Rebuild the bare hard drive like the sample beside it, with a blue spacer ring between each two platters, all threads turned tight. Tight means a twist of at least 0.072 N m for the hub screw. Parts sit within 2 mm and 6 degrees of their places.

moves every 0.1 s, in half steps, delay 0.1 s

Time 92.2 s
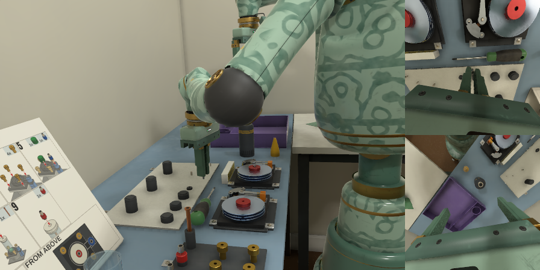C516 R539530547499600497425497434110e602466582 L498585451499600500450500414008e512523378

L560496422498482500500
L560500420498484500500
L553504428500486498500
L544506443500488498500
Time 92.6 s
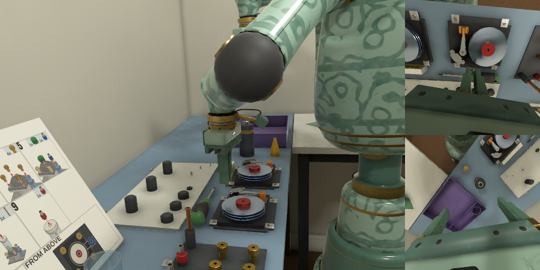C516 R539530547499600497425497434110e602466582 L511585434499600499461499408008e515508364

L530510462500492500500
L516514482500496500500
L504514493
hold
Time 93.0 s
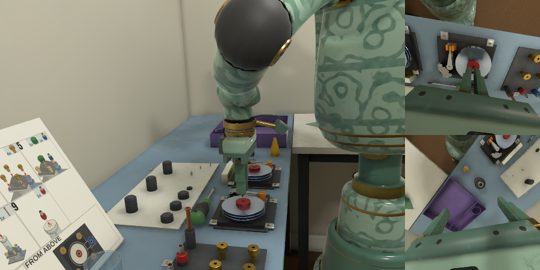C516 R539530547499600497425497434110e602466582 L517587427499600500466499406008e516504361

hold
hold
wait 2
L502502500
L502506500
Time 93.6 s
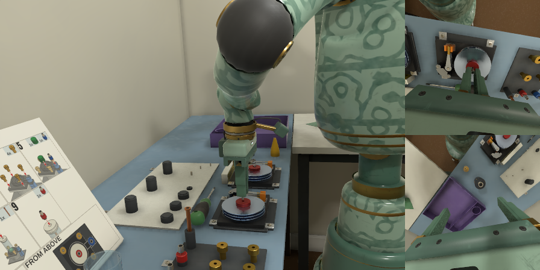C516 R539530547499600497425497434110e602465582 L516588427499600499466499406008e516504361

L500508500
L500510500
L500510500e510512498
L500510500e510512498
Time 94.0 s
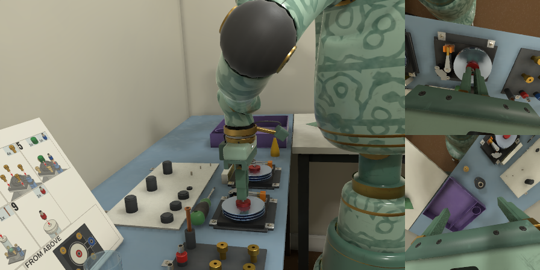C516 R539530547499600497425497434110e602465582 L516590427499600500466499406008e517505361

L502508500e506508499
Le502502500
hold
hold
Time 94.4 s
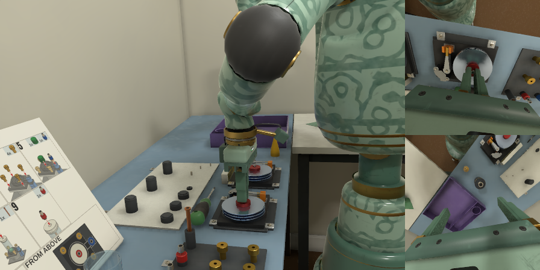C516 R539530547499600497425497434110e602465582 L516591427499600500466499406008e518507361

hold
L500500500500548498500
L502500500500596498500
L502500500500614500500
L502500500500614500500
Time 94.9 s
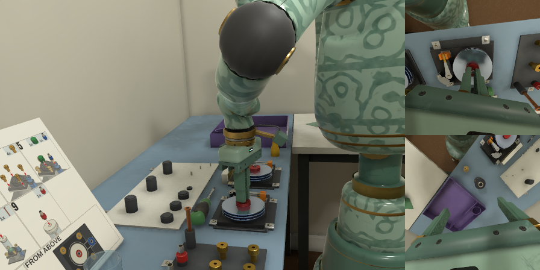C516 R539530547499600497425497434110e602465582 L516591427500600500428500431008e515505362

L502500500500614500500
L502500500500614500500
L502500500500612500500
L500500500500614500500
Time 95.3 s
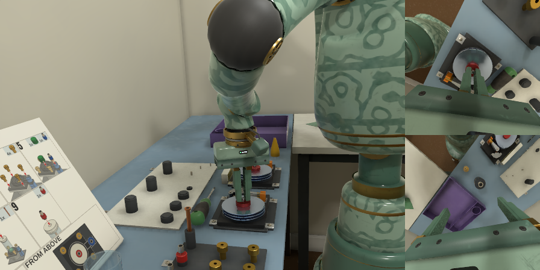C516 R539530547499600497425497434110e602465582 L516591427500600500400500499008e513503363

L500500500500614500500
L502500500500614500500
L502500500500616500500
L502500500500614500500
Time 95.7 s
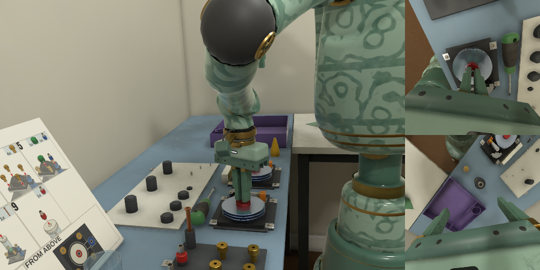C516 R539530547499600497425497434110e602465582 L516591427500600500442500582008e510501364

L502500500500612500500
L502500500500614500500
L502500500500614500500
L502500500500614500500
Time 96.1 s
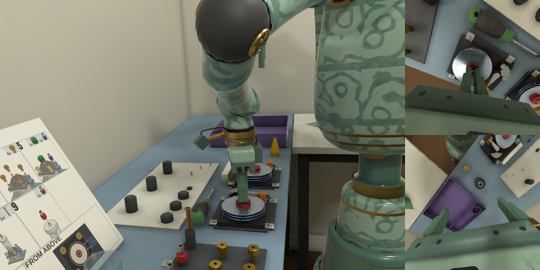C516 R539530547499600497425497434110e602465582 L516591427500600500523500597008e509500365

L500500500500616500500
L500500500500612500500
L502500500502612500500
L502500500502614500500
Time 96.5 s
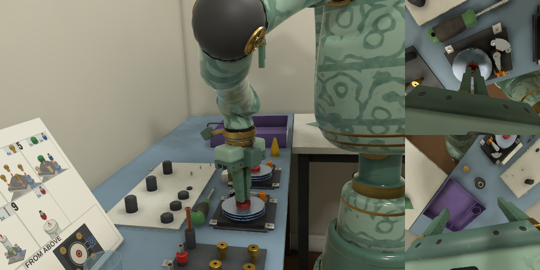C516 R539530547499600497425497434110e602465582 L516591427500600499588500547008e508499366

L502500500500614500500
L502500500500606500500
L502500500500566500500
L502500500500524500500
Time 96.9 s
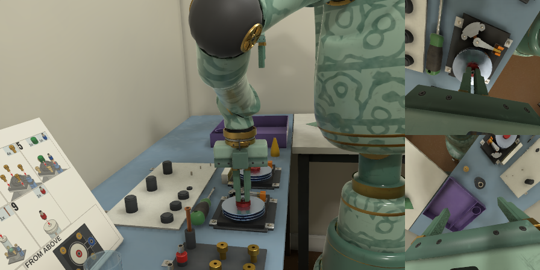C516 R539530547499600497425497434110e602465582 L516591427500600500597500476008e507499366

L502500500500504500500
hold
L502500500500492500510
L502498500500452500507e506504492
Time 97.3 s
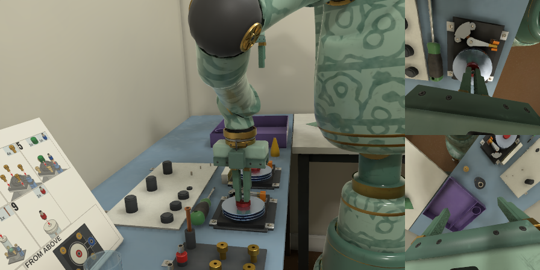C516 R539530547499600497425497434110e602465582 L516591427500600500594500466008e507498366

L500498500500410500500
L500498500500390500500
L498498500500386500500
L500500500500386500500
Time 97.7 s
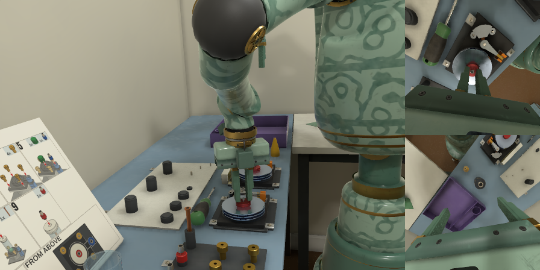C516 R539530547499600497425497434110e602466582 L517591427500600500595500531015e509499365

L500500500500386500500
L502500500500386500500
L500498500500386500500
L500498500500386500500
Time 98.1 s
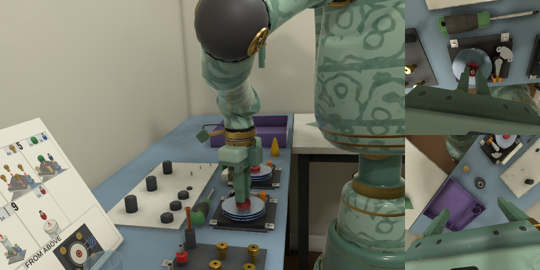C516 R539530547499600497425497434110e602466582 L516591427500600500548500588015e509500365

L500500500500386500500
L502500500500384500500
L500498500500386500500
L502500500500386500500
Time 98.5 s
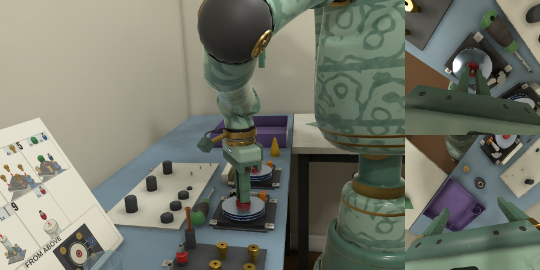C516 R539530547499600497425497434110e602466582 L516591427500600500455500589015e510501364

L500500500500384500500
L500500498500386500500e513510495
L502500500500388498500
L502500500500386498500
